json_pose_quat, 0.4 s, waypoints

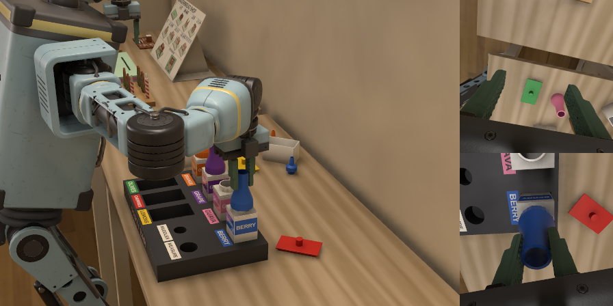R 308 -419 182, 0 -1 -100, 100 1 0, 28. L 349 435 292, 0 0 -100, 99 -17 0, 71. Base. Camera -287 -1472 829, 43 80 -43, 88 -48 -1
{"right": {"position": [0.308, -0.419, 0.182], "rotation": [0.003, 0.705, 0.709, -0.003], "gripper": 0.028}, "left": {"position": [0.349, 0.435, 0.292], "rotation": [0.002, -0.765, -0.644, 0.001], "gripper": 0.071}, "base": [0.000, 0.000, 0.000]}

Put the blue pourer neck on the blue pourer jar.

{"right": {"rotation": [0.001, 0.830, 0.558, 0.001], "gripper": 0.023}}
